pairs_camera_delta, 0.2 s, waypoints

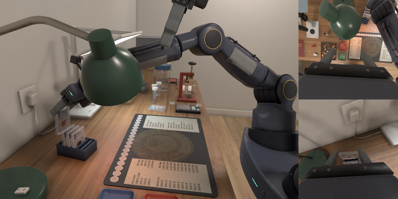R -281 30 687, -74 55 37, 31 -21 93, 63. L 38 -122 431, -34 89 31, 13 -28 95, 84. Camera 415, 3 -94 -33

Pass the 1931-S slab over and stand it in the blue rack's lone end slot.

R: position x=+0 y=+16 z=+6 grip=-6 | L: position x=+0 y=+0 z=+0
